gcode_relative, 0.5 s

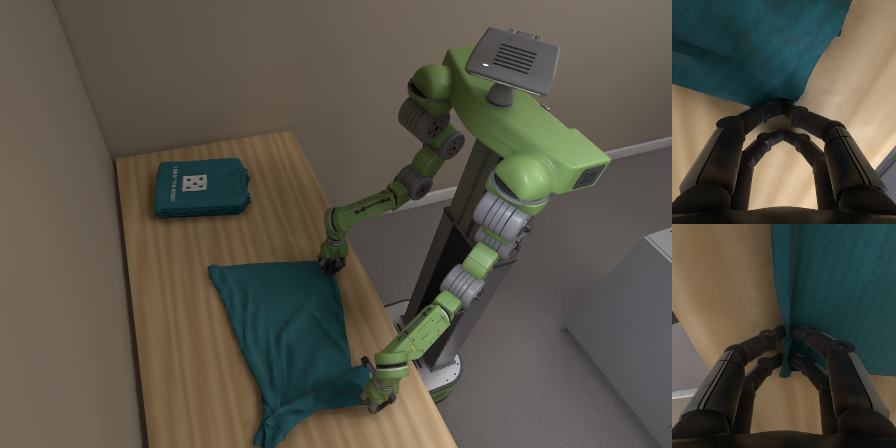R 345 -144 817, 1 0 -100, 99 -16 1, 0, tips 19 -4 148, 18 13 147, -18 11 147, -18 -5 147. L 398 340 815, 0 0 -100, -98 -20 0, 0, tips 18 2 145, 18 -8 145, -18 -5 146, -18 5 146. Base. Camera 786 706 2100, -31 -60 -74, -92 37 8

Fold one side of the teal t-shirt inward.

T1 G91 G1 X0.0 Y0.0 Z0.0 A0.0 B0.0 C0.0 S0.0
T2 G91 G1 X0.0 Y1.7 Z6.6 A0.1 B0.2 C-0.3 S0.0
T2 M100 (thumb) 0.0 4.7 3.3
T2 M100 (index) 0.0 -4.2 4.4
T2 M100 (middle) 0.0 -5.5 4.3
T2 M100 (ring) 0.0 5.4 4.3
